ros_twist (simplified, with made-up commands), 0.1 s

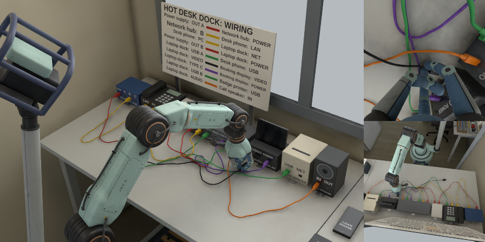R 581 -131 16, 12 -2 -99, 98 -15 13, 16, tips 0 28 102, 8 4 147, -9 4 147. Base. Camera -504 -883 1179, 59 56 -58, 65 -76 -7

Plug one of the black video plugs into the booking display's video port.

twist: {linear: {x: -0.002, y: 0.014, z: -0.001}, angular: {x: 0.00, y: 0.00, z: -0.34}}
gripper: {position: 0.012}
thumb: {thumb_x: 0.000, thumb_y: 0.000, thumb_z: 0.000}
index: {index_x: 0.000, index_y: 0.000, index_z: 0.000}
middle: {middle_x: 0.000, middle_y: 0.000, middle_z: 0.000}
cmd_vel: {linear: {x: 0.000, y: 0.000}, angular: {z: 0.00}}
